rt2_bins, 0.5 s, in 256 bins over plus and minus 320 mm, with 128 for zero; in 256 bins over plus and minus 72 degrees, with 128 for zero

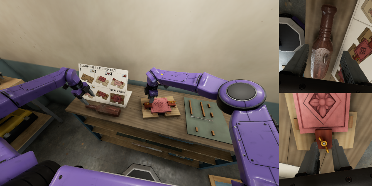R 556 -7 128, 1 0 -100, -93 -36 -1, 28. L 494 422 135, 2 -18 -98, 99 -11 4, 65. Base. Camera 129 12 649, 67 9 -73, 14 -99 0

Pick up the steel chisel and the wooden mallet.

0 126 96 128 128 128 185 172 129 134 111 127 130 128 79 128 128 128
